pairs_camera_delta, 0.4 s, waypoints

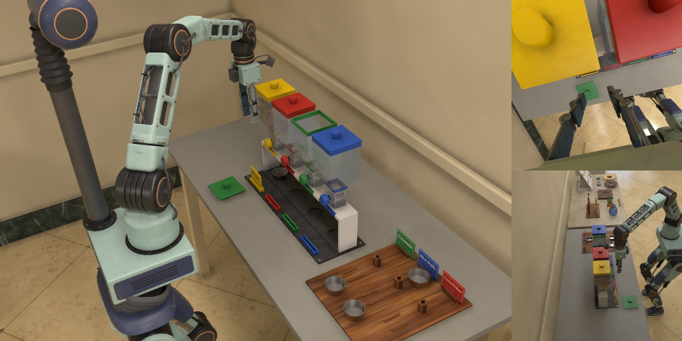R -19 -185 1814, 9 82 56, 45 47 -76, 49. Base. Camera 1945, -8 -82 -57

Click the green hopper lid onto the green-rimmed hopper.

position x=-48 y=+105 z=+91 rotation rx=+0.1 ry=-1.1 rz=-0.6 | base forward=+0 left=+0 turn_left=+0.0
